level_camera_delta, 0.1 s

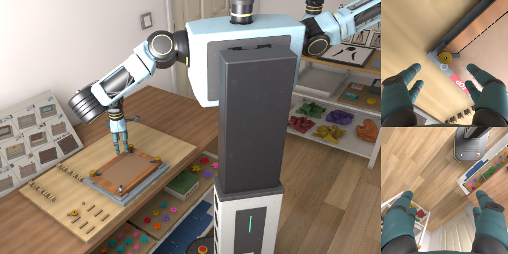R 462 479 1301, 0 100 0, -99 0 -14, 112, tips 19 -66 131, 19 66 131, -19 66 131, -19 -66 131. L -325 818 1128, 0 100 0, 18 -1 -98, 83, tips 19 48 131, 19 -51 132, -19 -51 132, -19 50 131. Base. Camera 904, -2 55 83, 100 4 0

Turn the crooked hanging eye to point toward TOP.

Rt500500500i500500500m500500500r500500500 L492511501500509500479t500486487i500510494m500510493r500489490 B500500500
